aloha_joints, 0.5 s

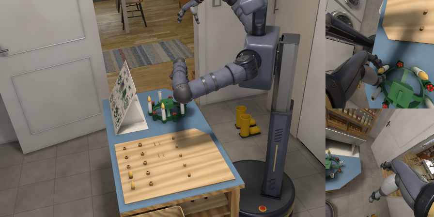R joints 125 45 -81 107 -89 97 -118, 481 -167 481, 0 0 -100, 100 0 0, 96, tips 15 -12 123, 21 106 124, 4 106 125, -13 107 122, -28 104 102. L joints 74 38 -81 112 88 -99 -116, 438 144 123, 43 -6 -90, 89 -15 43, 26, tips 15 -26 125, 24 -67 126, 6 -67 125, -10 -41 65, -21 -39 59. Torso joints 744. Base. Camera -154 1746 1161, 35 -77 -54, -93 -36 -8
[1.287, 0.671, -1.419, 1.949, 1.531, -1.722, -2.030, 0.27, 0.015, -0.026, 0.125, 0.024, -0.067, 0.126, 0.006, -0.067, 0.125, -0.010, -0.041, 0.065, -0.021, -0.039, 0.059, 2.178, 0.785, -1.420, 1.873, -1.560, 1.696, -2.056, 1.00, 0.015, -0.012, 0.123, 0.021, 0.106, 0.124, 0.004, 0.106, 0.125, -0.013, 0.107, 0.122, -0.028, 0.104, 0.102, 0.744, 0.000, 0.000, 0.000]

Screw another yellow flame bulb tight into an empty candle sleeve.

[1.235, 0.690, -1.343, 1.920, 1.499, -1.564, -1.009, 0.28, 0.015, -0.026, 0.125, 0.024, -0.067, 0.126, 0.006, -0.067, 0.125, -0.010, -0.040, 0.065, -0.021, -0.039, 0.059, 2.178, 0.786, -1.420, 1.871, -1.559, 1.697, -2.057, 1.00, 0.015, -0.012, 0.123, 0.021, 0.106, 0.124, 0.004, 0.106, 0.125, -0.013, 0.107, 0.122, -0.028, 0.104, 0.102, 0.743, 0.000, 0.000, 0.000]
